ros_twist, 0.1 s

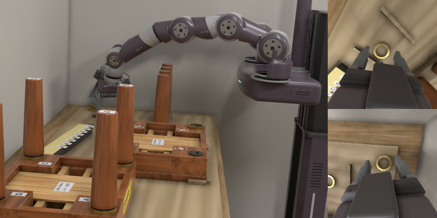R 727 -203 903, 45 12 -88, 25 -97 0, 72. L 631 10 902, 13 -23 -97, -87 -49 0, 72. Base. Camera 344 2016 1391, 4 -97 -22, -100 -5 6

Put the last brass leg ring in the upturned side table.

right_twist: {linear: {x: -0.003, y: -0.001, z: -0.071}, angular: {x: 0.00, y: 0.00, z: 0.00}}
right_gripper: {position: 0.072}
left_twist: {linear: {x: 0.000, y: 0.003, z: -0.075}, angular: {x: 0.00, y: 0.00, z: 0.00}}
left_gripper: {position: 0.072}
cmd_vel: {linear: {x: 0.000, y: 0.000}, angular: {z: 0.00}}
